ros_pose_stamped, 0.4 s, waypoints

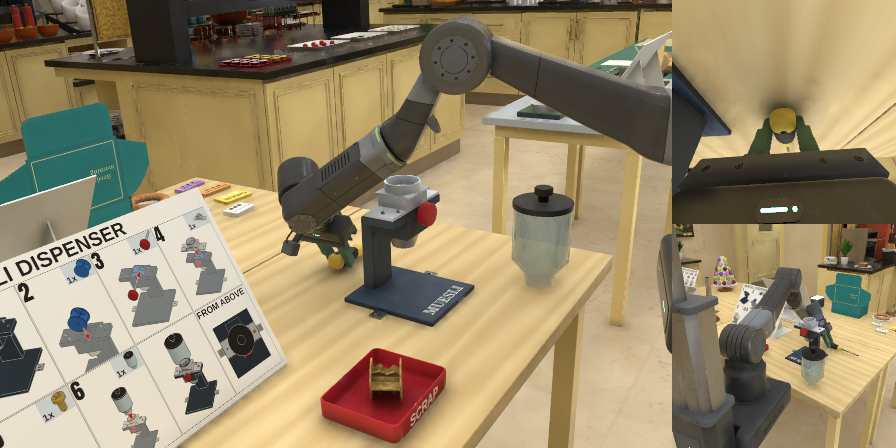R 739 -121 781, -10 -51 -86, 98 -20 0, 32. Base. Camera 281 1008 1325, 35 -86 -36, -93 -36 -6
pose: {position: {x: 0.7392, y: -0.1210, z: 0.7811}, orientation: {x: 0.747, y: 0.609, z: -0.207, w: 0.171}}
gripper: {position: 0.0317}
base: {forward: 0.0000, left: 0.0000, turn_left: 0.000}

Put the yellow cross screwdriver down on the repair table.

pose: {position: {x: 0.7389, y: -0.1214, z: 0.7779}, orientation: {x: 0.749, y: 0.610, z: -0.201, w: 0.165}}
gripper: {position: 0.0529}
base: {forward: 0.0000, left: 0.0001, turn_left: 0.000}
